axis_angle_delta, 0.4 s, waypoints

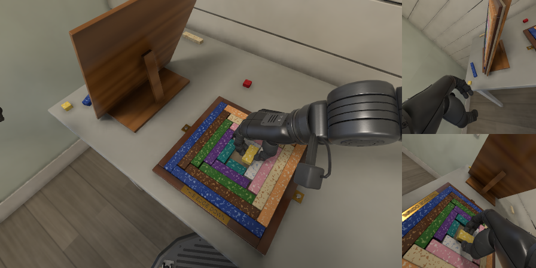R 368 -75 847, 0 0 -100, 50 87 0, 18, tips 15 29 124, 23 62 126, 7 63 125, -10 42 56, -22 42 51. L 305 412 975, 0 0 -100, -100 0 0, 34, tips 15 -23 124, 24 -71 125, 6 -72 125, -10 -40 66, -22 -39 60. Base. Head 6 47. Camera 157 10 1239, 54 7 -84, 10 -99 -2

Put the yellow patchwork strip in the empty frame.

right position: 0.2 0.3 -1.1; rotation: 0.31 0.29 -0.91 0.3; gripper: 0.4; thumb: 0.1 1.1 -0.3; index: -0.1 -0.7 -0.2; middle: 0.0 -0.5 -0.2; ring: 0.0 0.0 0.0; little: 0.0 0.0 0.0
left position: 0.0 0.0 0.0; rotation: -0.09 0.99 0.05 0.1; gripper: 3.4; thumb: 0.0 0.1 0.0; middle: 0.0 0.1 0.0; little: 0.0 0.0 0.0
base: 0.0 0.0 0.0
